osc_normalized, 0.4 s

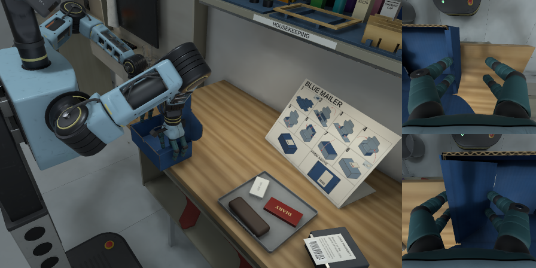R 406 -81 904, 0 2 -100, 0 100 2, 62, tips 19 -39 131, 19 39 131, -19 39 131, -19 -39 131. L 401 149 940, 0 -5 -100, -1 100 -5, 56, tips 19 36 131, 19 -36 131, -19 -36 131, -19 36 131. Base. Camera -59 -806 1642, 51 61 -61, 79 -61 4

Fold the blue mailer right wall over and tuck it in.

[0.003, -0.051, -0.102, 0.000, 0.000, 0.000, 0.22, 0.000, 0.057, -0.006, 0.000, -0.044, -0.007, 0.000, -0.050, -0.006, 0.000, 0.074, -0.003, 0.000, 0.000, 0.000, 0.000, 0.000, 0.000, 0.02, 0.000, 0.000, 0.000, 0.000, 0.000, 0.000, 0.000, 0.000, 0.000, 0.000, 0.000, 0.000, 0.000, 0.000, 0.000]
